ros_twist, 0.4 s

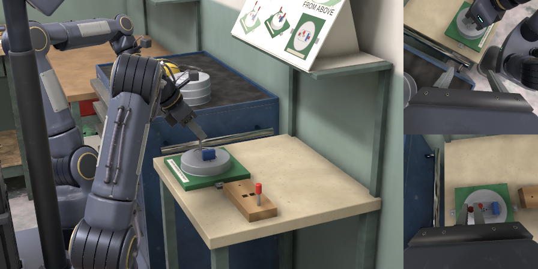R 398 172 92, 57 0 -82, 0 -100 0, 13. L 300 336 149, 20 -46 -87, -91 -41 0, 80. Base. Camera -62 -1206 684, 30 88 -38, 94 -34 -4

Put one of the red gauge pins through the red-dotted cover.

right_twist: {linear: {x: 0.000, y: -0.001, z: 0.000}, angular: {x: -0.01, y: 0.01, z: 0.00}}
right_gripper: {position: 0.029}
left_twist: {linear: {x: 0.000, y: 0.000, z: 0.000}, angular: {x: 0.00, y: 0.00, z: 0.00}}
left_gripper: {position: 0.080}
cmd_vel: {linear: {x: 0.000, y: 0.000}, angular: {z: 0.000}}
